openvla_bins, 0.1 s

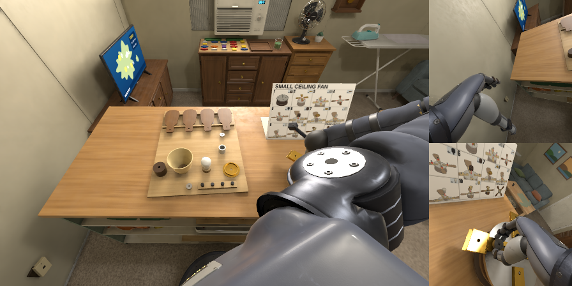R 392 70 689, 0 64 77, 85 -41 34, 22, tips 15 26 124, 24 63 126, 6 65 125, -10 40 66, -21 40 60. L -466 209 196, 0 64 77, 64 59 -49, 96, tips 15 12 123, 21 -106 124, 4 -106 125, -13 -107 122, -28 -104 102. Base. Head -40 50. Camera 716, 0 -64 -77

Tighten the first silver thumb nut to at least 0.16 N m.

128 128 128 128 128 128 13 128 129 127 128 128 128 128 128 128 128 127 126 128 128 127 128 128 128 128 128 128 255 128 128 128 128 128 128 128 128 128 128 128 128 128 128 128 128 128 128 128 128
